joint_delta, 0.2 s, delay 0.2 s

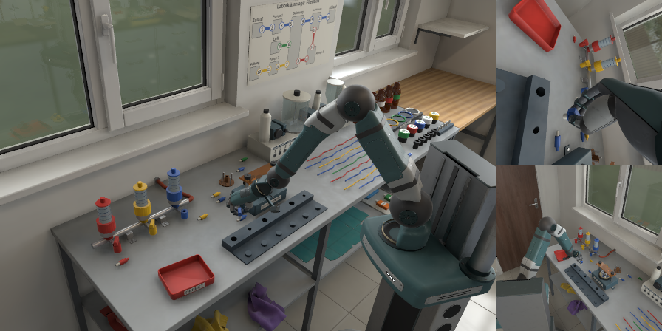R joints 42 32 122 -17 -36, 455 -361 110, -9 -39 -92, 97 -24 1, 6, tips 17 37 123, 23 57 124, 5 59 124. Torso joints 653. Base. Camera 800 749 1025, -27 -81 -53, -96 28 5

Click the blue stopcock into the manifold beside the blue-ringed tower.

R474588310580518494t502529485i496479489m500490496 B500500500
